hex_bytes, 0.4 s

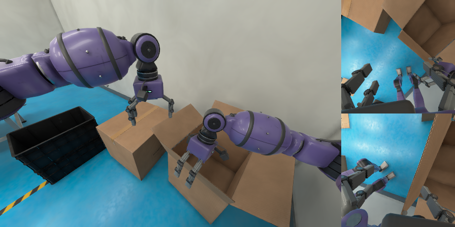R 88 479 244, -25 94 -24, 65 34 68, 128. L -72 286 361, 0 100 0, 99 0 14, 128. Head -8 36. Camera 1156, 0 59 81, 100 0 0

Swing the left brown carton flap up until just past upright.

6F878544A8008008000018007FF800800800800000800800
